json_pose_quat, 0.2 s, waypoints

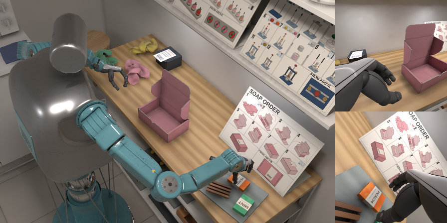R 527 -516 899, 3 -14 -99, 98 20 0, 68, tips 14 5 125, 21 88 126, 4 88 125. L 374 210 943, 1 -62 -79, -100 -2 0, 29, tips 15 -25 125, 21 -69 125, 4 -69 125. Base. Camera -255 -1020 2170, 42 56 -72, 81 -58 2
{"right": {"position": [0.527, -0.516, 0.899], "rotation": [0.054, 0.633, 0.771, -0.044], "gripper": 0.068, "thumb": [0.014, 0.005, 0.125], "index": [0.021, 0.088, 0.126], "middle": [0.004, 0.088, 0.125]}, "left": {"position": [0.374, 0.210, 0.943], "rotation": [0.228, 0.676, -0.661, 0.233], "gripper": 0.029, "thumb": [0.015, -0.025, 0.125], "index": [0.021, -0.069, 0.125], "middle": [0.004, -0.069, 0.125]}, "base": [0.000, 0.000, 0.000]}

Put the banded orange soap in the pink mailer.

{"right": {"position": [0.541, -0.514, 0.869], "rotation": [0.050, 0.634, 0.770, -0.044], "gripper": 0.067, "thumb": [0.015, 0.005, 0.125]}, "left": {"rotation": [0.230, 0.677, -0.658, 0.236], "thumb": [0.015, -0.025, 0.124]}}
